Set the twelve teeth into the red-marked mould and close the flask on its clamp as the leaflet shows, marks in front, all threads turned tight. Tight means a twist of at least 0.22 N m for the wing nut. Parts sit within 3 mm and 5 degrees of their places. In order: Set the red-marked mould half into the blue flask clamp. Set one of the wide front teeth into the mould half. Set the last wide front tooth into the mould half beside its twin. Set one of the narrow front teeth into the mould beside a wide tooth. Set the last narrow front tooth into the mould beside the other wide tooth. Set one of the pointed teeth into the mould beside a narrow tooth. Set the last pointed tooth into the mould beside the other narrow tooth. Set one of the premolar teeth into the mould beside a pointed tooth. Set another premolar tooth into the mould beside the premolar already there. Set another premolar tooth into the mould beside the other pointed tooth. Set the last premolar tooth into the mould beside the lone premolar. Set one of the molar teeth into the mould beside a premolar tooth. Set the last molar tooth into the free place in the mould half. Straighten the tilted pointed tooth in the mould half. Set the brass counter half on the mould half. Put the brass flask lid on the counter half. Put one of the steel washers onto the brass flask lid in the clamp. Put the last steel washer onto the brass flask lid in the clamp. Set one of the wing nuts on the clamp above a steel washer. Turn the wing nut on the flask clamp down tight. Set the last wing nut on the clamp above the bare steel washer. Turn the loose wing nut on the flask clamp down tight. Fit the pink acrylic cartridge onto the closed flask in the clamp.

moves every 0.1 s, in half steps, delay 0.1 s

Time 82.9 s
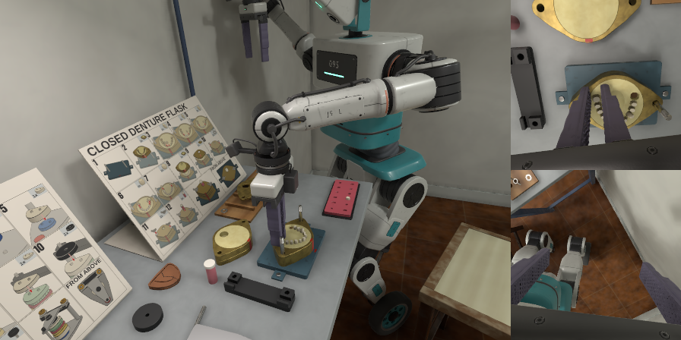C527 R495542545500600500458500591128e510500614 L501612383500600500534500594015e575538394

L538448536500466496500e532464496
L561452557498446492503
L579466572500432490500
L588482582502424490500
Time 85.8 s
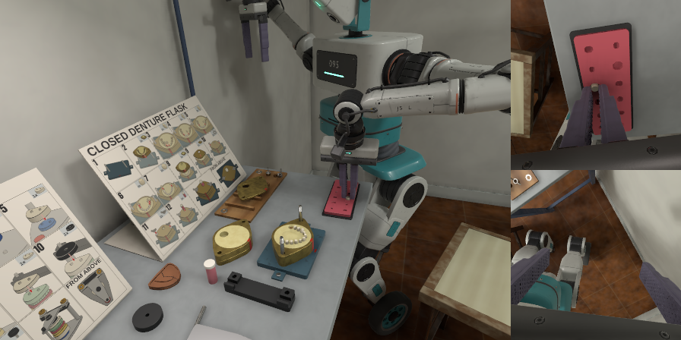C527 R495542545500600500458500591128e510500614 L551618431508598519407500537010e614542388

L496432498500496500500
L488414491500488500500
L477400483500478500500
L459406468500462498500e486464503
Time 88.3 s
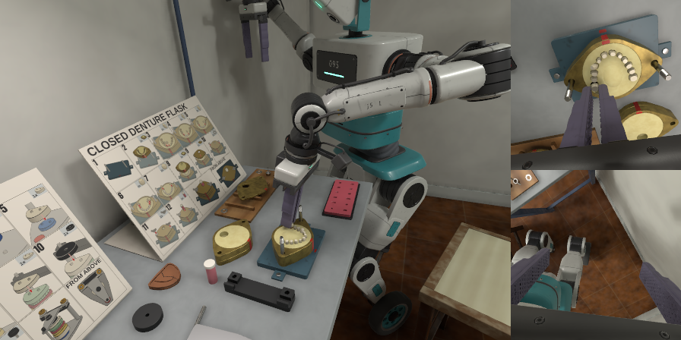C527 R495542545500600500458500591128e510500614 L507612396482598510450500414010e593534389

hold
hold
L500500500500500500510
L500500500500500500505
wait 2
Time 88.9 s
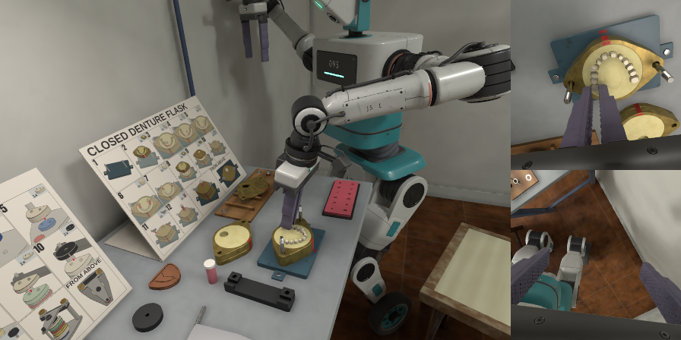C527 R495542545500600500458500591128e510500614 L507612396482598510450500414020e593535389

L500496500
L500480500
L502460498500504500500e502480504
L505450486496528496500
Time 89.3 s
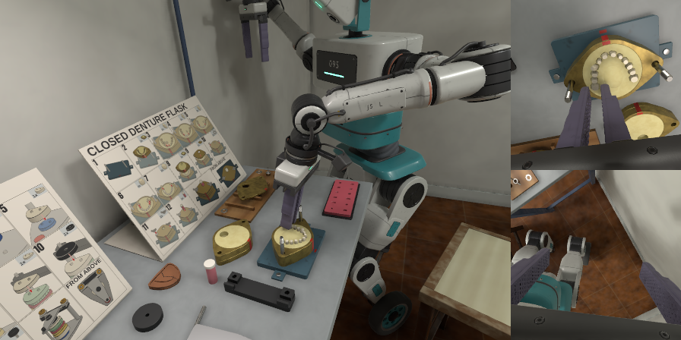C527 R495542545500600500458500591128e510500614 L507609395482598510449500414015e594533390

L507452470492556492540
L510470460490572490540
L510488458488576489540
L508498466488560491540
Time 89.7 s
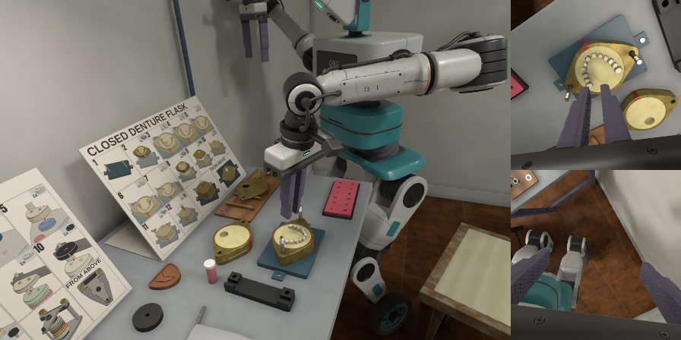C527 R495542545500600500458500591128e510500614 L509601389493599510418500443015e588531391

L505498478492540496540
L502500490496520498540
L500500496498506500540
L500500500500500500540
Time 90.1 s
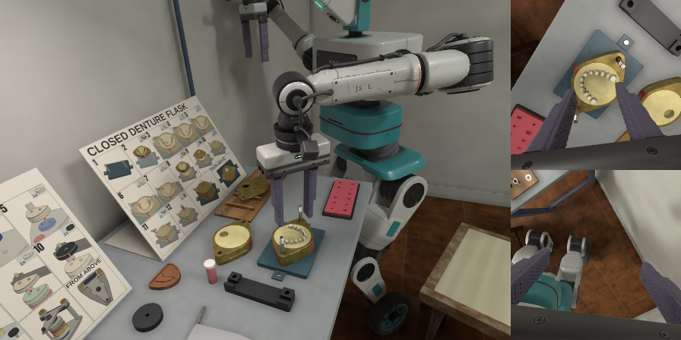C527 R495542545500600500458500591128e510500614 L510601385498600507406500466055e586531392

L500500500500498500540
L500500500500500500537
hold
hold
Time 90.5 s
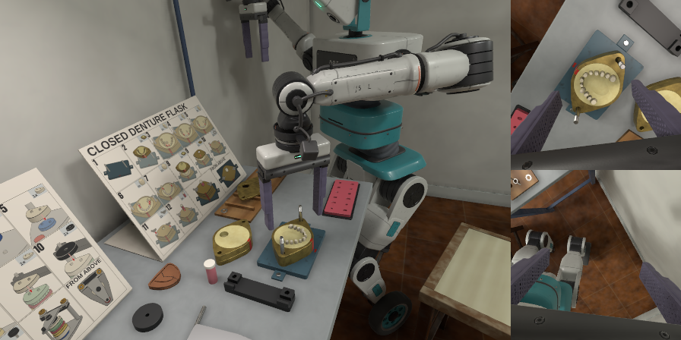C527 R495542545500600500458500591128e510500614 L510601385498600507406500466104e586531392

L502494506510494504500
L505488512523488511460e528504493
L511488519541480520460
L515496525555474527460
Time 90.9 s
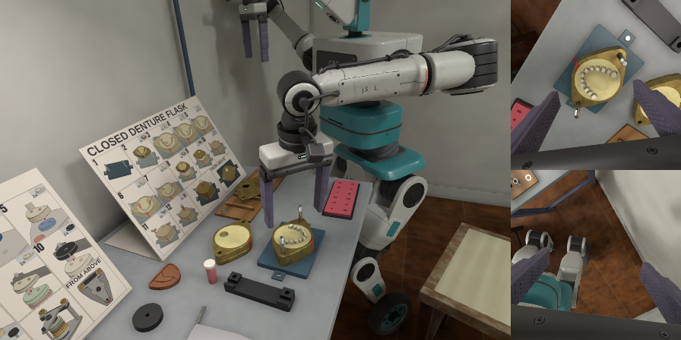C527 R495543545500600500458500591128e510500614 L511599387491598519408499460104e592533390

L513524523553474527500
L509546518543478524460
L505546512525486515460
L502536504508496506460
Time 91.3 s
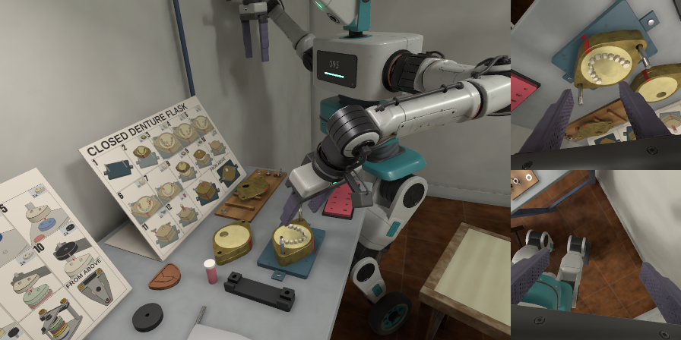C527 R495542544500600500458500591128e510500614 L513606391467581548417500444061e605544387

L500520502500500502460
L500506500500500500479
hold
hold
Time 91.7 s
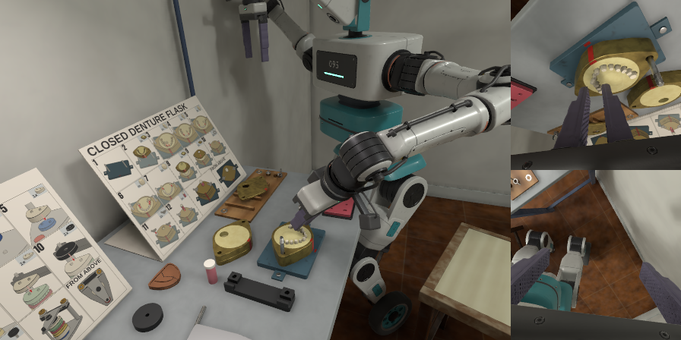C527 R495542545500600500458500591128e510500614 L513609391467581549417500444018e605545387

hold
L500500500
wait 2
L500506500
L500512500
L500514498
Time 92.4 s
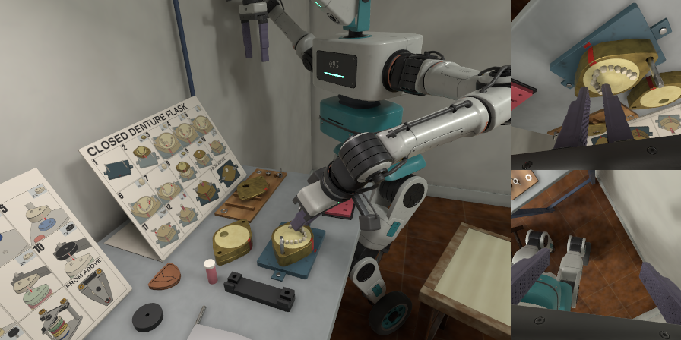C527 R495542545500600500458500591128e510500614 L513610391467581549417500444018e604545387

L500510500
L500506500
hold
hold
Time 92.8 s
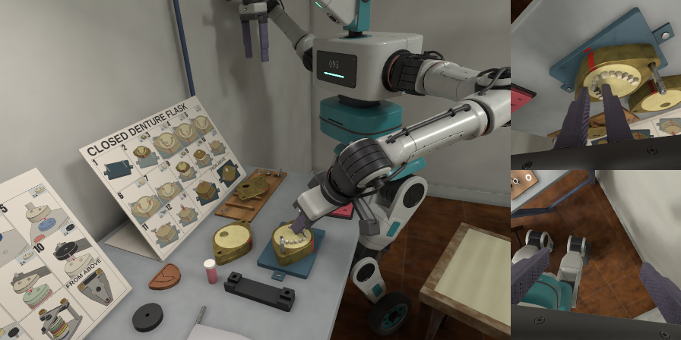C527 R495542545500600500458500591128e510500614 L513611391467581549417500444018e604545387

L500500500500500500489
hold
hold
hold
L500500500500500500508
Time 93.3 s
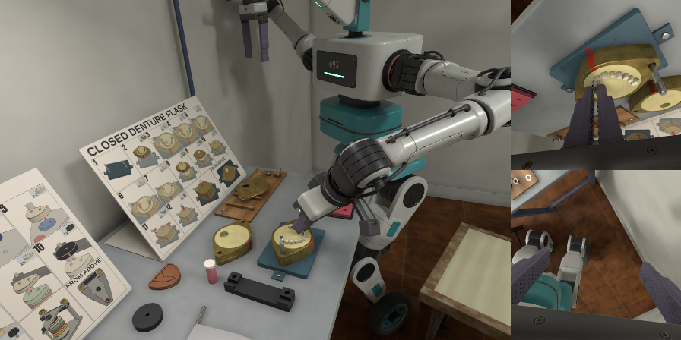C527 R495542545500600500458500591128e510500614 L513611391467581549417500444006e604545387

hold
hold
hold
hold
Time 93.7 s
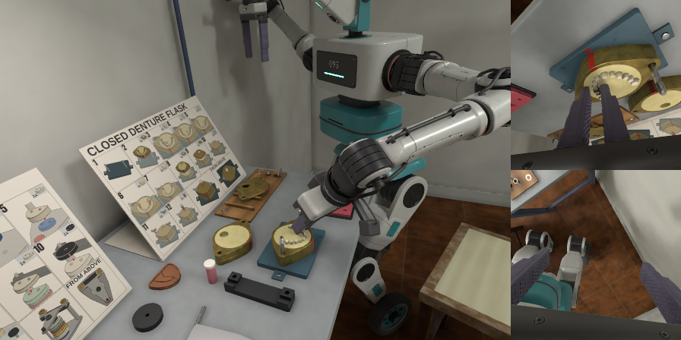C527 R495542545500600500458500591128e510500614 L513611391467581549417500444014e604545387

hold
hold
hold
hold
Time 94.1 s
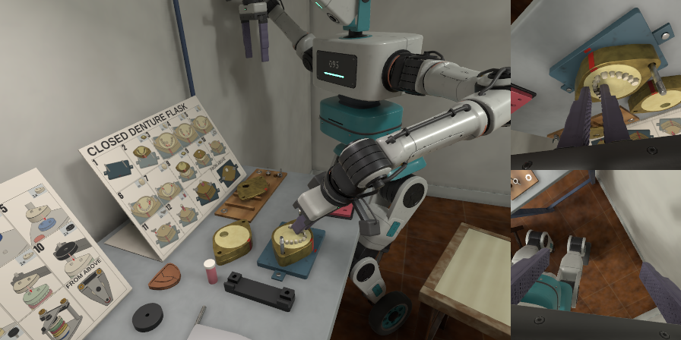C527 R495542545500600500458500591128e510500614 L513611391467581549417500444014e604545387

hold
hold
hold
L500484500
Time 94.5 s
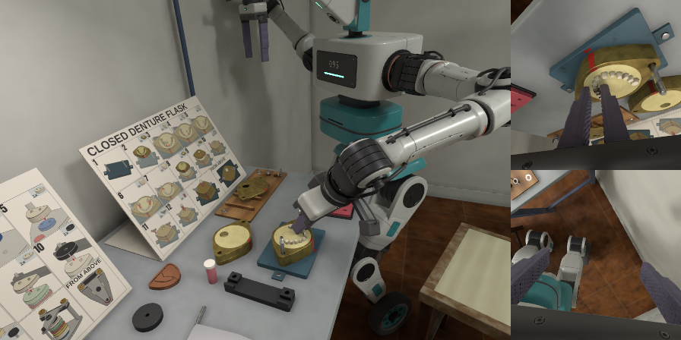C527 R495542545500600500458500591128e510500614 L513611391467581549417500444014e604545387

L498466500498502498500
L498452498492514496500e478472503
L496448494484528491540
L491466488473548489540
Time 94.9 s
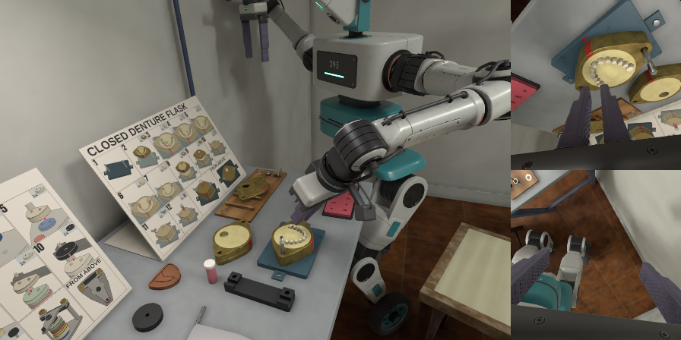C527 R495542545500600500458500591128e510500614 L513602390475585547412499453014e599540388

L487490483463566486540
L485500483463566488540
L485500483466556494540
L491500486476540499540
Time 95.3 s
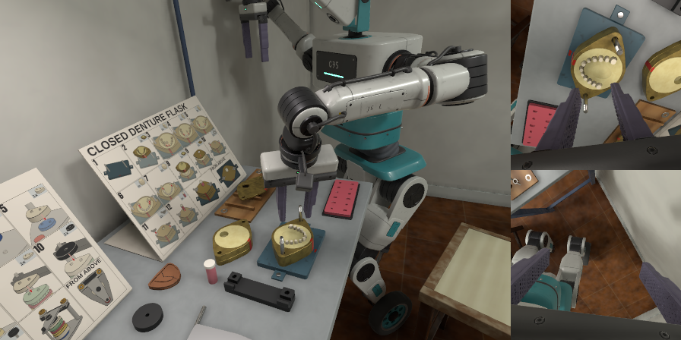C527 R495542545500600500458500591128e510500614 L510601387499596528400500498062e582535392

L492500492484524501540
L496500496492512500522
hold
hold
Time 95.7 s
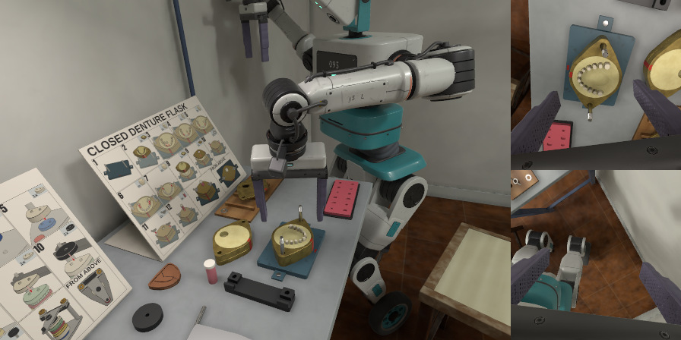C527 R495542545500600500458500591128e510500614 L509600386502598521401500511104e579534393

L500502500
L498500500
L490488504498502502500
L476478507496508502500e477484511
L441480513490516502500e441478529
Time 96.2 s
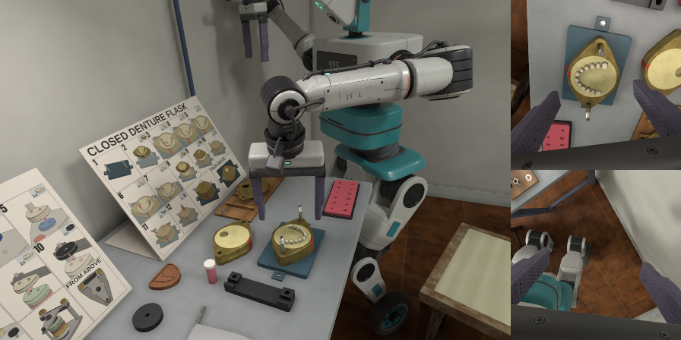C527 R495542545500600500458500591128e510500614 L505597386502598518401500515104e577532394

L407492520484524503500
L387506527480530505500
L385522526480532505500
L407550522484526505500
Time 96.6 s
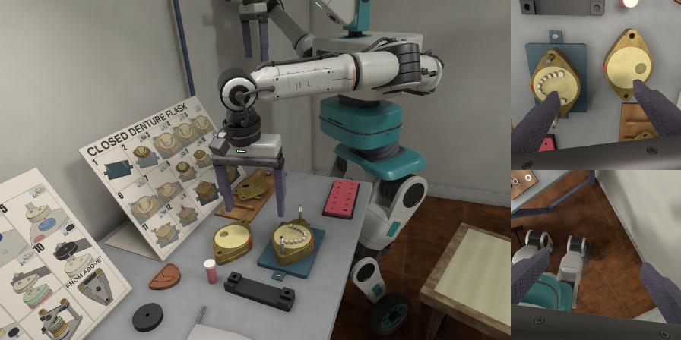C527 R495542545500600500458500591128e510500614 L484599392502600506406500534104e555533407

L435574513488516505500
L466566504494508504500
L486546501498504504500
L496522500
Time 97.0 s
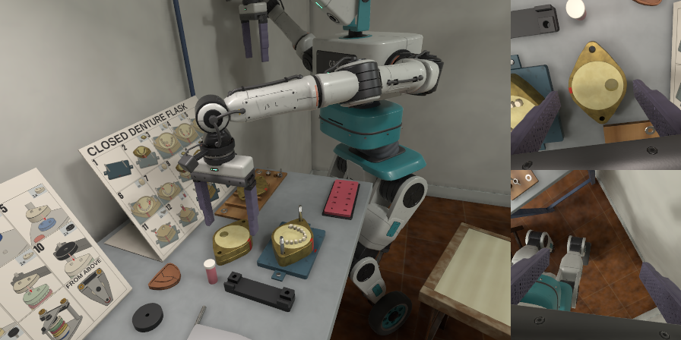C527 R495542545500600500458500591128e510500614 L475612394500600500409500542104e547540412

hold
L500500500
hold
L500502500
L500512500
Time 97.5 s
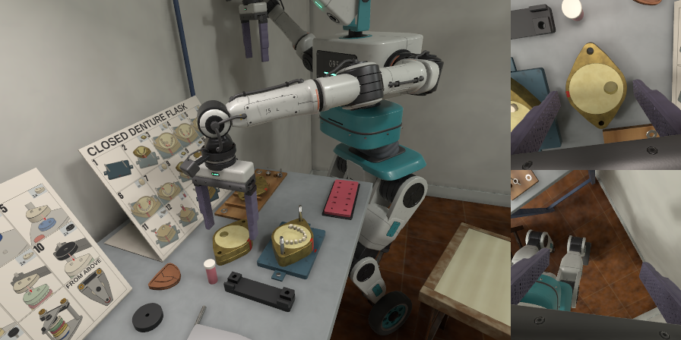C527 R495542545500600500458500591128e510500614 L475613394500600500409500542104e548541412

L500524500
L500532500
L500534500e496510502
L500528500
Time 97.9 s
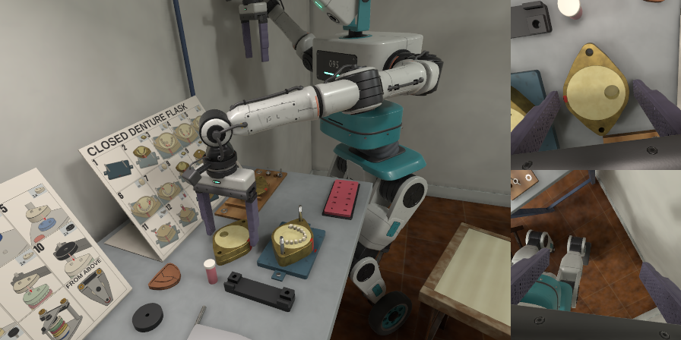C527 R495542545500600500458500591128e510500614 L475620394500600500409500542104e547544412

L498516500500500500460
L500508500500500500460
L500502502500500500460
hold
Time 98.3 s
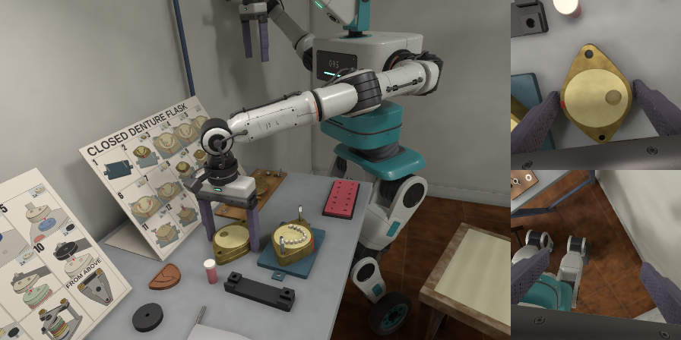C527 R495542545500600500458500591128e510500614 L475622394500600500409500542092e547544412

L500498500500500500460
L500498500500500500490
L500496500500500500490
L500482500500500500490
L500462500
L506436498
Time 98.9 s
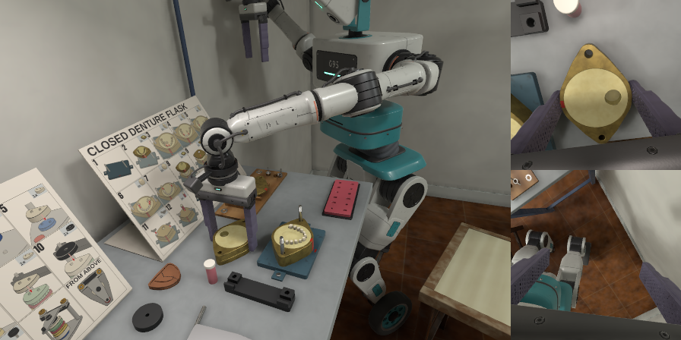C527 R495542544500600500458500591128e510500614 L475620394500600500409500542092e547543412

L516414497
L540408492
L567418487e572442453
L591448482e595452445
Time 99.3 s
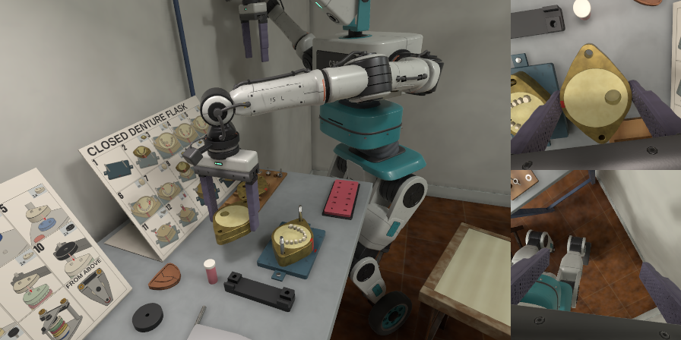C527 R495542545500600500458500591128e510500614 L483601392499600499409500542092e558532405

L605476481e607474443
L601494483502502498500e600492453
L585502486e582500466
L561508491500500498500e557504479
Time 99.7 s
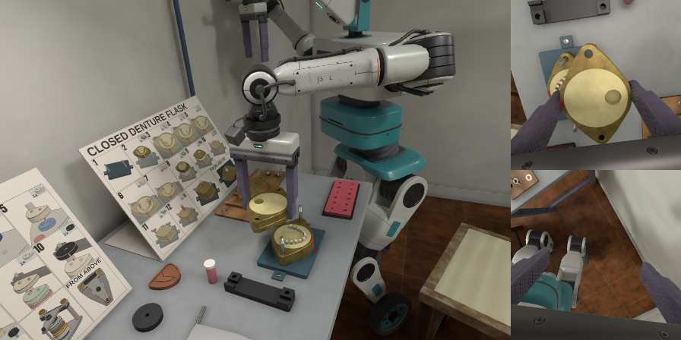C527 R495542544500600500458500591128e510500614 L504598388499600500409499542092e579529394

L536508494e537506488
L516506497e514504495
Le502500500
hold
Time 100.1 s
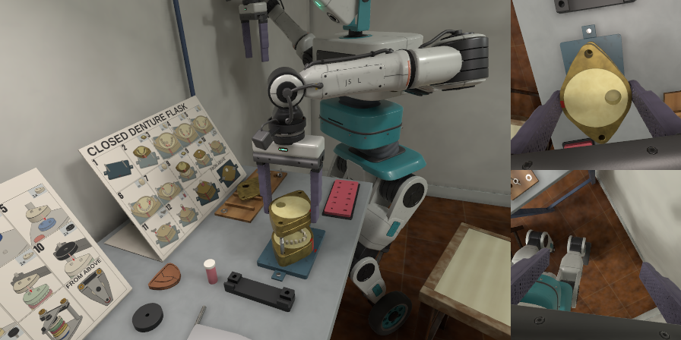C527 R495542544500600500458500591128e510500614 L509600387500600500409500542092e584530393

hold
hold
hold
L500504500
L500512500
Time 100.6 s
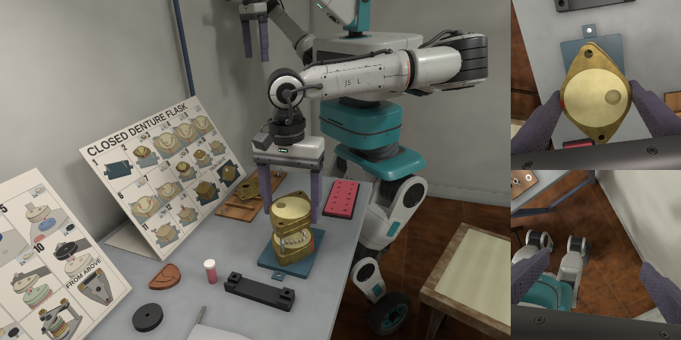C527 R495542545500600500458500591128e510500614 L509601387500600500409500542092e584530393

L500514500
L500512500
hold
hold
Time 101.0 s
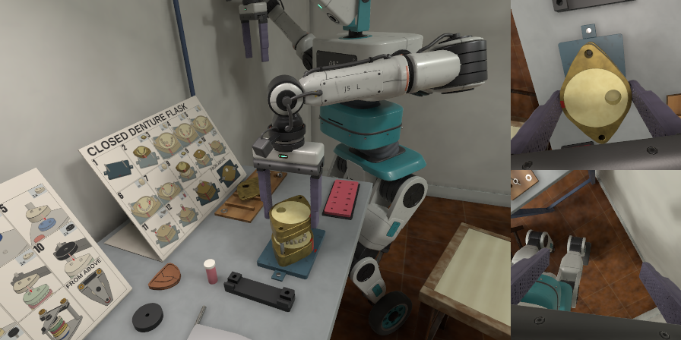C527 R495542545500600500458500591128e510500614 L509604387500600500409500542092e584531392

hold
hold
L500514500
L500530500
L502534500
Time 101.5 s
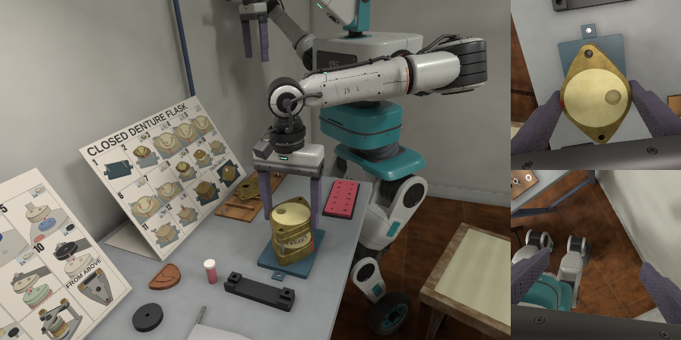C527 R495542545500600500458500591128e510500614 L509606387500600500409500542092e583532392

L502530500
L500520500
L500510500
L500502500
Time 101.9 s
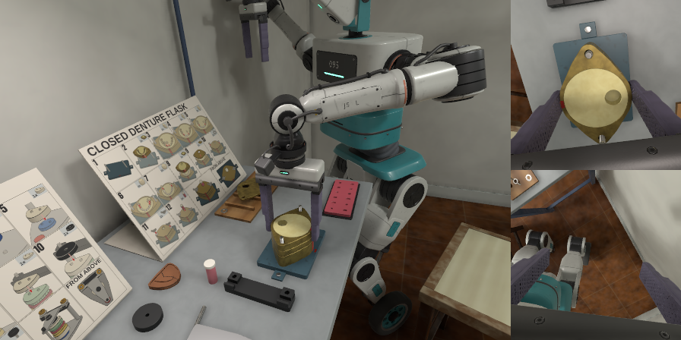C527 R495542545500600500458500591128e510500614 L509612387500600500409500542092e583534392

hold
hold
L500498500
hold
hold
hold
L500500500500500500512
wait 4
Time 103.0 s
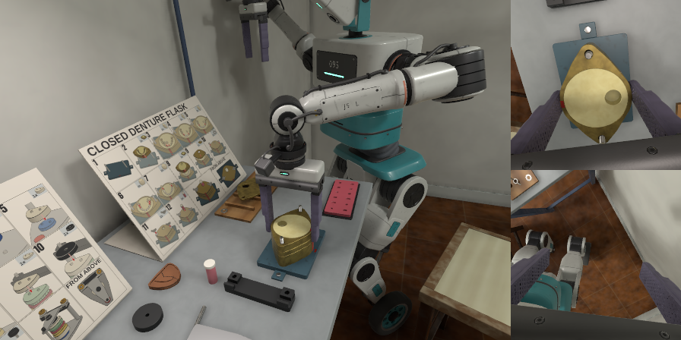C527 R495542545500600500458500591128e510500614 L509612387500600500409500542104e583534392

hold
L500494500
L500480500
L500460502
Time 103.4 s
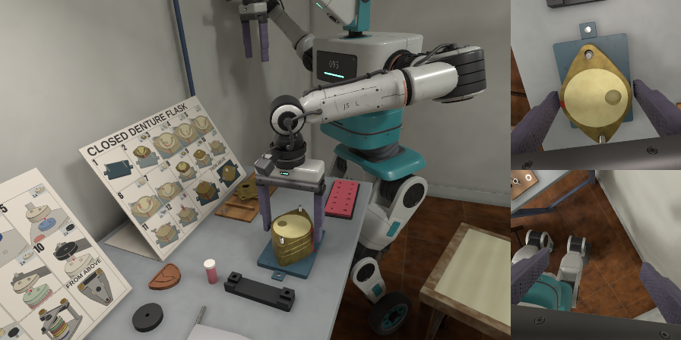C527 R495542545500600500458500591128e510500614 L509610387500600500409500542104e583534392

L500432506
L493416518
L482418543e483464515
L473440571e473462521
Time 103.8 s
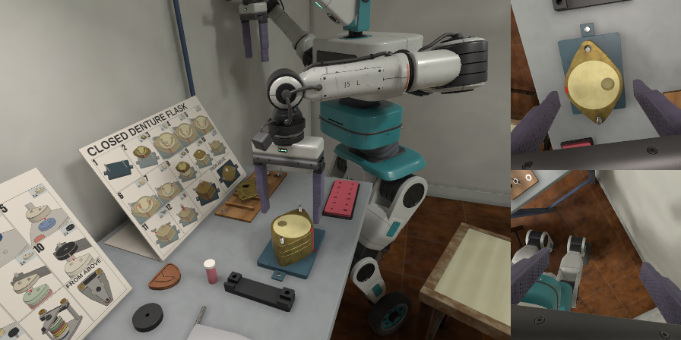C527 R495542545500600500458500591128e510500614 L508596390500600500409500542104e582528394

L465470592e463472522
L461492606e453482524
L457502610e447484529
L457502610e442484535
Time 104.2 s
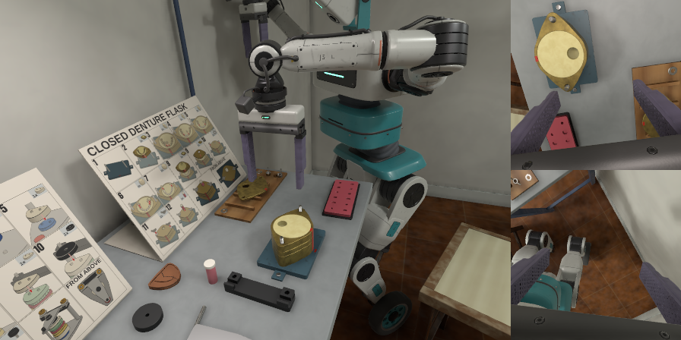C527 R495542545500600500458500591128e510500614 L498590414500600500409500542104e572523399

L459500610e440486539
L459500610e440488543
L459502610e438492549
L461518598e442500547
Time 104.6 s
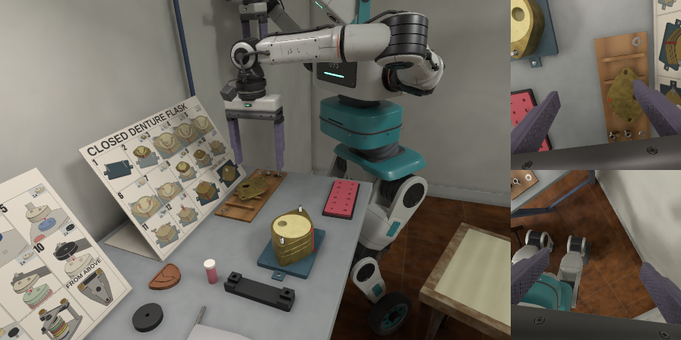C527 R495542545500600500458500591128e510500614 L491590435500600499409501542104e558520410

L471558571e452520532
L484590541e465536514
L493598520e478540501
L498582508e486536497
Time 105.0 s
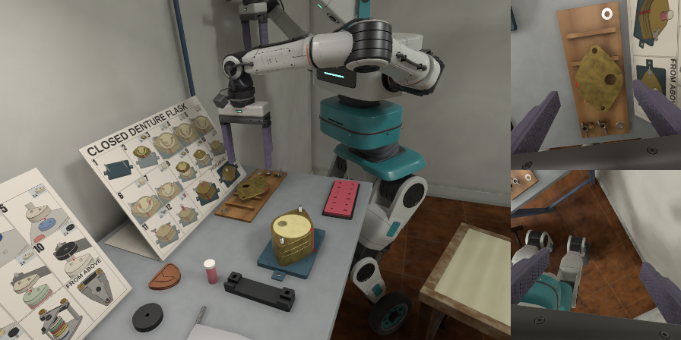C527 R495542545500600500458500591128e510500614 L485607450500600500409501542104e550526414

L500558502e492524498
L500534500
L500514498
hold
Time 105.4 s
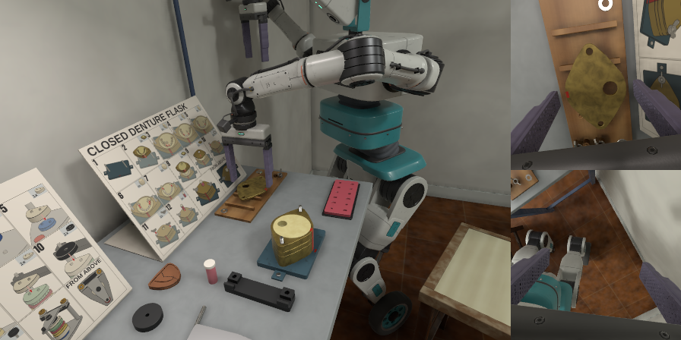C527 R495542545500600500458500591128e510500614 L485616450500600500409500542104e548530414

hold
hold
L500506502
L500514502498500502500
L502516502
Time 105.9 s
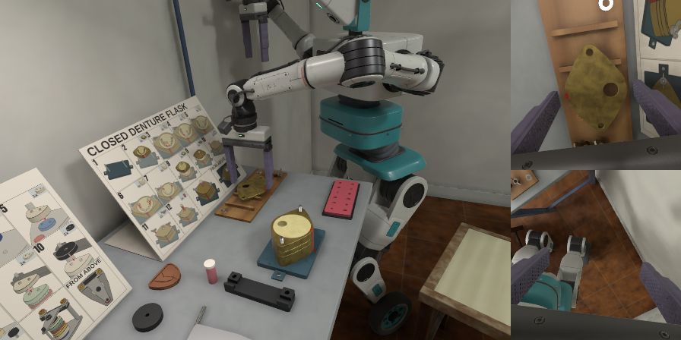C527 R495542545500600500458500591128e510500614 L485617450499600499409500542104e548530414

L500512502500500502460
L500508500500500500460
L500504498500500500460
L500500500
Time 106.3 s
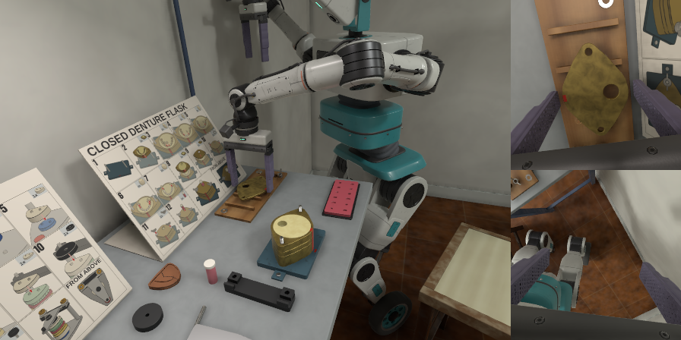C527 R495542545500600500458500591128e510500614 L485619450499600499409499542092e548531414

L500500500500500500460
L500500500500500500490
L500496500500500500490
L500482500500500500490
